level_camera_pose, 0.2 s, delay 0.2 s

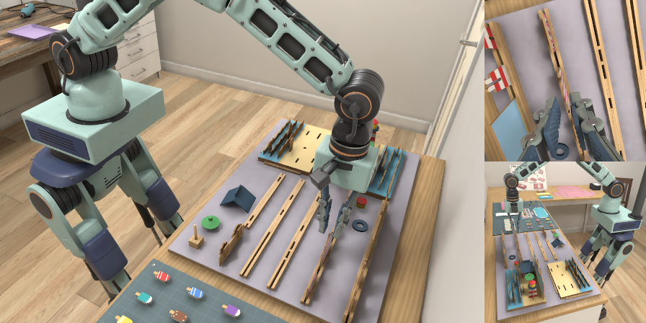R 179 547 524, 0 100 1, -89 -1 46, 16. Base. Camera 662, 0 60 80, 100 -1 0
R545637381500600501411499546016 B500500500

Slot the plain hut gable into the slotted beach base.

R545644381500600500411500546016
